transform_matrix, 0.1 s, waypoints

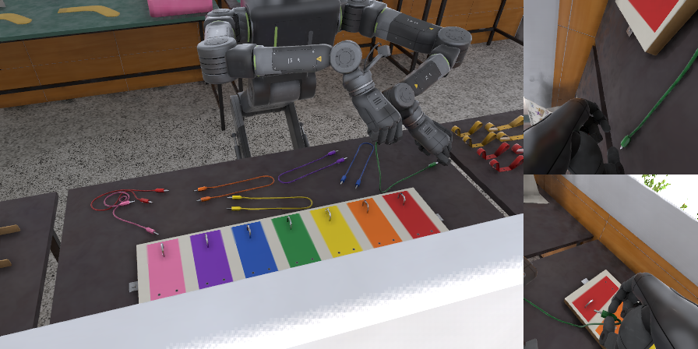R 611 53 180, -5 17 -98, 94 35 1, 0, tips 18 34 107, 19 55 108, 7 44 66, -10 41 60, -21 41 54. L 548 280 32, -16 52 -84, -95 -30 0, 13, tips 17 -27 106, 18 -67 108, 6 -43 75, -10 -40 66, -21 -39 60. Base. Camera 1297 -423 748, -74 19 -65, 26 97 -1
right matrix: -0.342 0.938 -0.052 0.611 0.923 0.345 0.169 0.053 0.177 0.009 -0.984 0.180; gripper: 0.000; thumb: 0.018 0.034 0.107; index: 0.019 0.055 0.108; middle: 0.007 0.044 0.066; ring: -0.010 0.041 0.060; little: -0.021 0.041 0.054
left matrix: 0.251 -0.955 -0.160 0.548 -0.800 -0.298 0.521 0.280 -0.545 -0.003 -0.838 0.032; gripper: 0.013; thumb: 0.017 -0.027 0.106; index: 0.018 -0.067 0.108; middle: 0.006 -0.043 0.075; ring: -0.010 -0.040 0.066; little: -0.021 -0.039 0.060
base: 0.000 0.000 0.000

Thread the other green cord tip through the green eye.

right matrix: -0.340 0.939 -0.053 0.611 0.923 0.344 0.169 0.053 0.177 0.009 -0.984 0.180; thumb: 0.018 0.036 0.105; index: 0.019 0.051 0.106; middle: 0.006 0.044 0.067; ring: -0.010 0.041 0.059
left matrix: 0.241 -0.958 -0.153 0.549 -0.811 -0.286 0.511 0.280 -0.533 0.001 -0.846 0.031; thumb: 0.018 -0.026 0.106; index: 0.017 -0.067 0.108; middle: 0.006 -0.044 0.075; little: -0.021 -0.040 0.060
base: 0.000 0.000 -0.001
